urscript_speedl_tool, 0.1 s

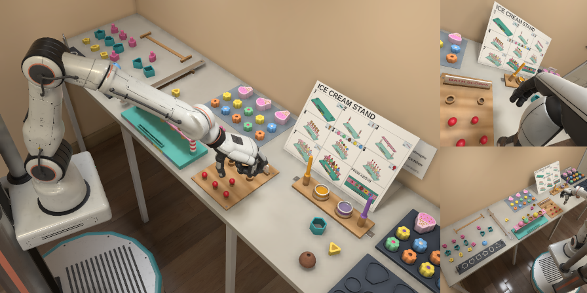R 55 1047 944, -1 100 2, 99 1 17, 84, tips 21 14 177, 33 119 179, 9 119 178, -14 57 94, -30 55 84. Base. Camera 1204, 0 70 71, 100 0 0

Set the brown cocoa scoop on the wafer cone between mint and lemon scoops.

speedl(in_tool([-0.204, 0.122, 0.031, 0.00, 0.01, 0.30]), a=5)
rq_move(97)
set_thumb([0.000, 0.000, 0.000])
set_index([0.000, 0.000, 0.000])
set_middle([0.000, 0.000, 0.000])
set_ring([0.000, 0.000, 0.000])
set_little([0.000, 0.000, 0.000])
set_base([0.000, 0.000, 0.00])
